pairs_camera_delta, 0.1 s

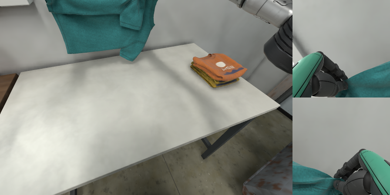R -20 -430 488, -32 2 95, -21 -98 -5, 0, tips 17 38 125, 22 52 126, 4 51 125, -12 47 121, -28 49 109. L -321 -363 415, -14 -3 99, 21 98 6, 0, tips 15 -41 125, 20 -55 127, 4 -52 127, -13 -47 122, -28 -49 109. Base. Head -4 36. Camera 425, 1 -67 -74

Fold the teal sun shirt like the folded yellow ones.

R: position x=+4 y=-10 z=+3 rotation rx=+1.1 ry=-1.2 rz=-0.7 grip=+1 thumb thumb_x=+1 thumb_y=+22 thumb_z=-9 index index_x=-2 index_y=-13 index_z=-5 middle middle_x=+0 middle_y=-5 middle_z=-3 ring ring_x=+0 ring_y=+0 ring_z=+0 little little_x=+0 little_y=+0 little_z=+0 | L: position x=+4 y=-4 z=-2 rotation rx=+0.8 ry=-0.9 rz=-1.0 thumb thumb_x=+2 thumb_y=-24 thumb_z=-9 index index_x=+0 index_y=+14 index_z=-6 middle middle_x=+1 middle_y=+8 middle_z=-4 ring ring_x=+0 ring_y=+0 ring_z=+0 little little_x=+0 little_y=+0 little_z=+0 | base forward=+0 left=+0 turn_left=+0.0
